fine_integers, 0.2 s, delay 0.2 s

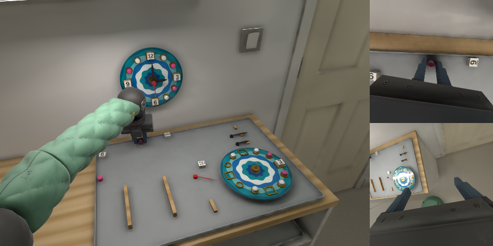R 596 -506 351, 36 10 -93, -17 -97 -17, 110. L 1037 72 25, 28 -10 -96, -36 -93 0, 24. Camera 329 244 583, 73 -38 -57, -47 -88 -2
59602,-50619,35106,-29388,2987,-5408,11000,103669,7232,2507,30042,-5578,4537,2448

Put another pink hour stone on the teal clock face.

59612,-50629,35093,-29383,2979,-5403,11000,103712,7257,2534,30044,-5576,4536,48
